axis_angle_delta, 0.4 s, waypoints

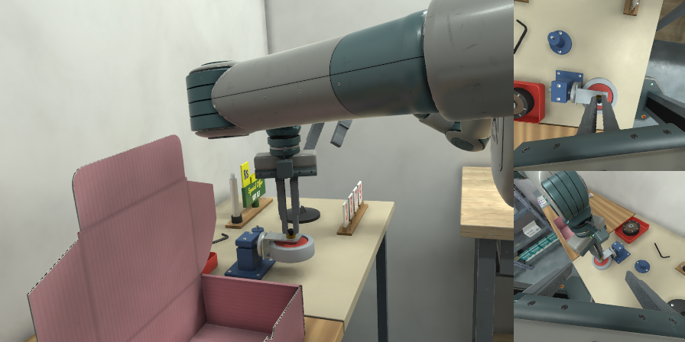R 472 -360 263, 21 64 -74, 70 -63 -34, 128. L 514 -230 111, -1 0 -100, -96 -27 0, 12. Base. Camera 170 715 494, 39 -89 -24, -92 -38 -8

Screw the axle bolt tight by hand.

right position: 0.0 0.0 0.0; gripper: 12.8
left position: 0.1 0.0 0.0; rotation: -0.01 -0.01 1.00 11.4; gripper: 2.2
base: 0.0 0.0 0.0
